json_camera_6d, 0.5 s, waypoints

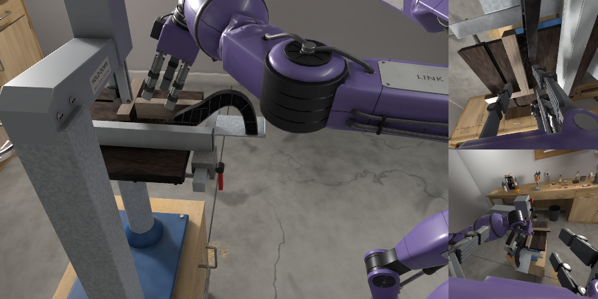R 123 -431 668, -86 50 7, -9 -30 95, 128. L -138 -136 813, -40 68 61, -9 63 -77, 50. Camera 1492, -1 -77 -64
{"right": {"position": [0.123, -0.431, 0.668], "rotation": [-0.495, -0.815, -0.303, -0.093, -0.297, 0.950], "gripper": 0.128}, "left": {"position": [-0.138, -0.136, 0.813], "rotation": [0.913, 0.361, 0.191, -0.091, 0.635, -0.767], "gripper": 0.050}}

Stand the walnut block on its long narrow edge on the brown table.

{"right": {"position": [0.122, -0.431, 0.669], "rotation": [-0.495, -0.815, -0.303, -0.093, -0.297, 0.950], "gripper": 0.128}, "left": {"position": [-0.156, -0.109, 0.837], "rotation": [0.912, 0.362, 0.192, -0.091, 0.636, -0.766], "gripper": 0.050}}
